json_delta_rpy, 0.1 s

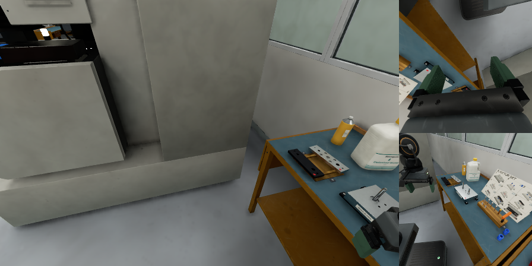R 249 -195 253, 0 0 -100, 0 100 0, 94. Base. Camera 25 182 687, 79 14 -59, 17 -99 0

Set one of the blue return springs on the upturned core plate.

{"arm": {"position": {"x": -0.2, "y": -0.4, "z": 0.1}}, "base": {"forward": 6.3, "left": -0.1, "turn_left": -1.6}}
